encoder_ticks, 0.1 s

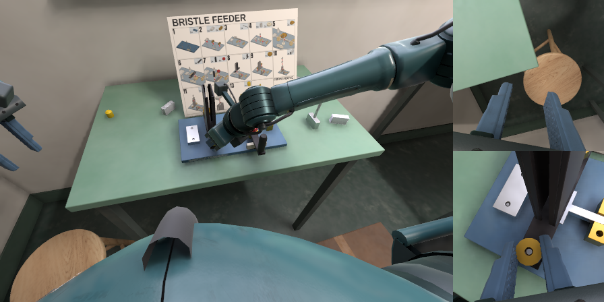R joints 99 37 -116 116 -125 45 60, 480 -62 860, 46 35 -81, 60 -80 0, 25. L joints 123 65 -114 114 -75 91 -75, 401 300 981, 0 0 -100, -86 51 0, 36. Torso joints 333. Base. Head -12 50. Camera 105 -16 1257, 63 -13 -77, -21 -98 0
3178,2473,725,3373,624,2560,2730,25,3446,2789,754,3341,1193,3078,1197,36,333,0,0,2048,1911,2616

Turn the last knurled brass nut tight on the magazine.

3127,2409,772,3383,527,2756,3018,0,3438,2792,749,3346,1184,3068,1198,36,340,0,0,2048,1911,2616
